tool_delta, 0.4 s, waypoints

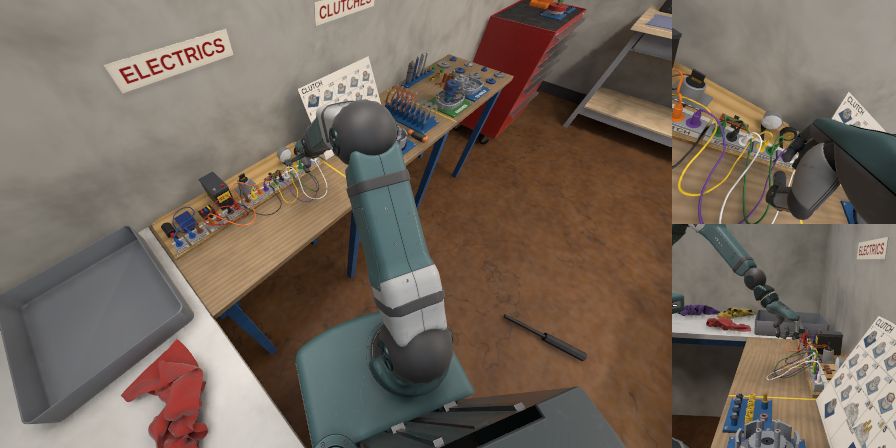R -114 647 730, -3 100 9, -33 -9 94, 8, tips 18 30 107, 18 63 108, 7 43 74. Base. Camera 1629, 0 81 59, 100 0 0

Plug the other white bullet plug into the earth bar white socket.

R419438450509499515501t499500501i500501500m500500500
